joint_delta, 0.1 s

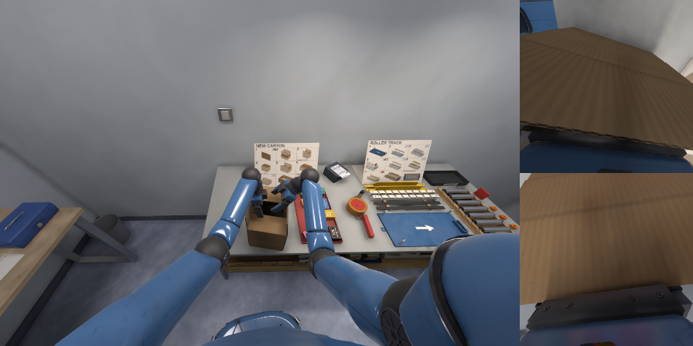R joints 10 21 89 37 -104 -75, 578 -166 235, 14 58 -81, -97 23 0, 94. L joints -28 40 57 10 -94 -72, 582 -98 196, -3 -17 -98, 98 -20 0, 93. Torso joints 824. Base. Camera 109 -14 932, 69 -12 -72, -17 -99 0

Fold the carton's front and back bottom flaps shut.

R519496436540547454500 L500511471500513498501 B500500500
